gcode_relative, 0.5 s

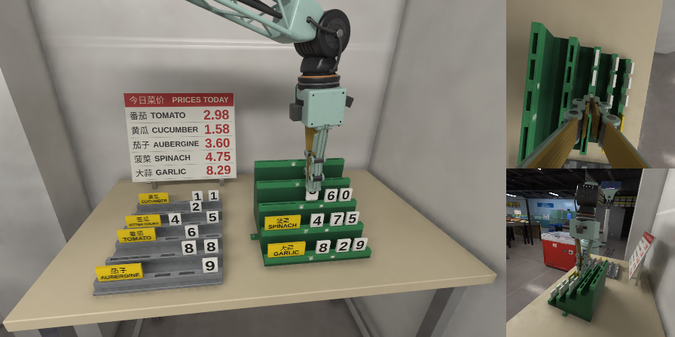R 1011 334 157, 7 0 -100, 0 -100 0, 5. Base. Camera 783 -219 456, 11 90 -41, 99 -12 1

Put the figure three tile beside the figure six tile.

G91 G1 X0.2 Y0.0 Z-12.4 A0.0 B0.0 C0.0 S0.0
